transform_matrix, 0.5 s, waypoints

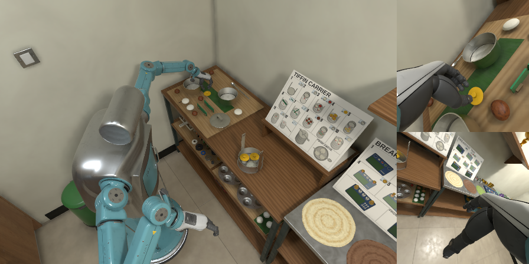R 401 -313 1052, 0 0 -100, 100 0 0, 96, tips 15 -12 123, 21 106 124, 4 106 125. L 379 735 825, -1 0 -100, -93 -36 1, 20, tips 15 -30 124, 23 -64 125, 6 -64 125. Base. Camera 496 -633 1947, -10 65 -75, 99 5 -9
right matrix: 0.002 1.000 0.002 0.401 1.000 -0.002 -0.001 -0.313 -0.001 0.002 -1.000 1.052; gripper: 0.096; thumb: 0.015 -0.012 0.123; index: 0.021 0.106 0.124; middle: 0.004 0.106 0.125
left matrix: 0.358 -0.934 -0.008 0.379 -0.934 -0.358 -0.002 0.735 -0.001 0.008 -1.000 0.825; gripper: 0.020; thumb: 0.015 -0.030 0.124; index: 0.023 -0.064 0.125; middle: 0.006 -0.064 0.125
base: 0.000 0.000 0.000

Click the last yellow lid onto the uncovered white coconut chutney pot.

right matrix: 0.002 1.000 0.002 0.401 1.000 -0.002 -0.001 -0.313 -0.001 0.002 -1.000 1.051
left matrix: 0.358 -0.934 0.004 0.385 -0.934 -0.358 0.001 0.740 0.000 -0.004 -1.000 0.784; gripper: 0.023; thumb: 0.015 -0.028 0.124; index: 0.023 -0.066 0.125; middle: 0.006 -0.066 0.125
